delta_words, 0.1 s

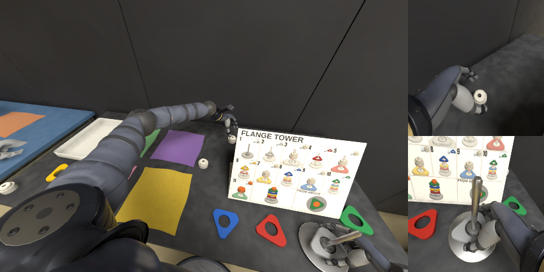R 397 551 94, -48 85 20, 45 4 89, 78, tips 15 -2 125, 23 95 125, 5 86 126, -10 43 56, -22 42 51. L 166 501 604, 41 88 -24, -50 0 -86, 71, tips 15 -4 125, 23 -90 125, 6 -90 125, -10 -40 66, -21 -39 60. Base. Head 30 42. Camera 586, 0 67 74, 100 0 0

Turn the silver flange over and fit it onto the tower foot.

R down 1 close 15t503531500i496477501m503490499r500499500l501500500 L right 0 close 1t500500500i500500500m500500500r500500499l500500499 B500500500
